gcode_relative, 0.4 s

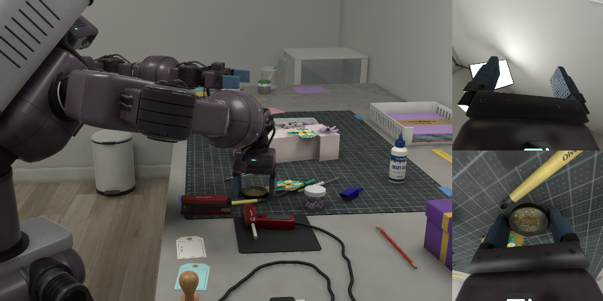R 464 -551 17, 0 -1 -100, -49 87 -1, 75. L 760 -257 216, 37 -93 0, 93 37 0, 94. Camera -478 -1298 514, 71 63 -31, 66 -75 -1

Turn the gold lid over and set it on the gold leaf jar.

T1 G91 G1 X-0.2 Y0.0 Z0.0 A0.0 B0.0 C0.0 S35.7
